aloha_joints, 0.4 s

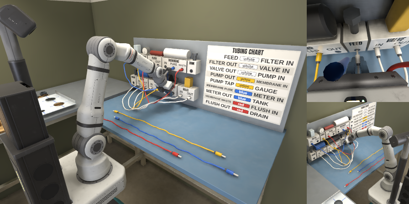R joints -1 13 109 -3 21 4, 659 9 92, 61 0 -79, -1 -100 0, 13. Torso joints 281. Camera -255 -664 531, 68 61 -40, 66 -75 -2
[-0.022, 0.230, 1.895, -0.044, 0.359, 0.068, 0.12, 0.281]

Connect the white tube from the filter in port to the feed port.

[-0.021, 0.258, 1.856, -0.036, 0.377, 0.057, 0.00, 0.280]
